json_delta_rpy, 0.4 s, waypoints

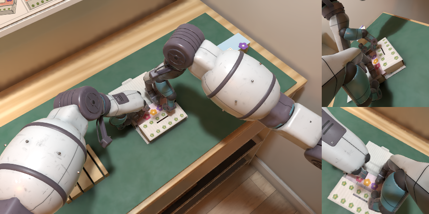R 686 -93 835, -38 13 -91, 92 3 -38, 9, tips 25 36 135, 26 77 135, 9 54 93. L 716 8 822, 15 -5 -99, -3 100 -5, 0, tips 27 -43 132, 30 -68 134, 9 -55 79. Base. Camera 301 190 1579, 44 -31 -84, -61 -79 -2

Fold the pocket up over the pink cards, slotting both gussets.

{"right": {"position": {"x": 2.4, "y": -0.1, "z": -8.5}, "rotation": {"roll": 0.0, "pitch": -0.3, "yaw": 0.0}, "thumb": {"thumb_x": -1.7, "thumb_y": 0.4, "thumb_z": 0.7}, "index": {"index_x": 0.6, "index_y": -0.3, "index_z": 0.0}, "middle": {"middle_x": 0.0, "middle_y": 0.0, "middle_z": 0.2}}, "left": {"position": {"x": -0.2, "y": 0.3, "z": -5.7}, "rotation": {"roll": 0.2, "pitch": 0.0, "yaw": -0.1}, "thumb": {"thumb_x": 3.7, "thumb_y": -12.1, "thumb_z": -4.8}, "index": {"index_x": -0.2, "index_y": 10.9, "index_z": -5.9}, "middle": {"middle_x": 0.0, "middle_y": 0.0, "middle_z": -0.1}}}
